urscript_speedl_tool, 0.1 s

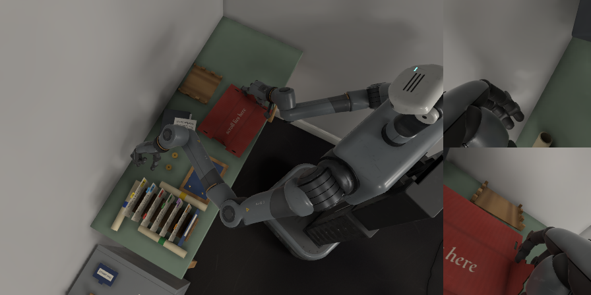R 120 1444 679, -14 98 11, -71 -18 68, 28, tips 17 17 108, 27 79 112, 6 44 64, -14 43 57. L -305 1362 360, -21 78 -59, 92 -5 -39, 39, tips 17 -19 124, 26 -75 125, 6 -75 124, -13 -40 67. Base. Camera 2267, -1 95 30, 100 1 0

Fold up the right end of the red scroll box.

speedl(in_tool([0.005, 0.008, 0.022, 0.60, -0.10, -0.02]), a=5) # right
rq_move(222) # right
set_thumb([0.000, 0.000, 0.000]) # right
set_index([0.000, 0.000, 0.000]) # right
set_middle([0.000, 0.000, 0.000]) # right
set_ring([0.000, 0.000, 0.000]) # right
speedl(in_tool([0.000, 0.000, 0.000, 0.00, 0.00, 0.00]), a=5) # left
rq_move(151) # left
set_thumb([0.000, 0.000, 0.000]) # left
set_index([0.000, 0.000, 0.000]) # left
set_middle([0.000, 0.000, 0.000]) # left
set_ring([0.000, 0.000, 0.000]) # left
set_base([0.000, 0.000, 0.00])
